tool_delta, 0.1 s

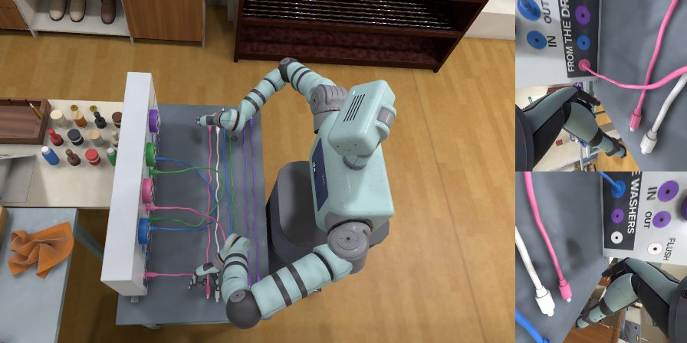R -45 1318 850, -9 76 65, -99 1 -14, 55, tips 13 -7 104, 13 85 105, 5 37 62. L -16 1322 188, -1 75 -66, 100 -1 -2, 55, tips 13 7 104, 12 -85 105, 5 -37 62. Base. Camera 1382, 11 90 43, 99 -12 0

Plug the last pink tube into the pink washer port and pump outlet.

R516500519504500506499t500500500i500501500m500500500 L511501515495500494501t500500500i500499499m500500500 B500500500
